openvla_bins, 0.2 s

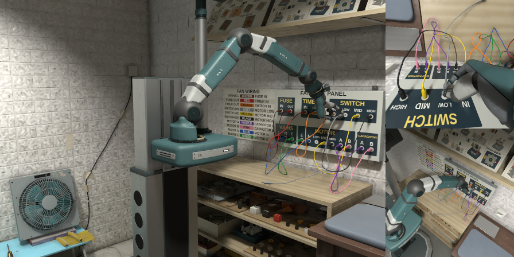R 649 -60 1530, 95 28 14, -32 88 36, 1, tips 15 35 124, 16 58 125, 7 45 64. Base. Camera 457, -1 -99 -14

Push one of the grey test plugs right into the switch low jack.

129 128 129 127 127 126 1 128 128 128 128 128 128 128 128 128 128 128 128
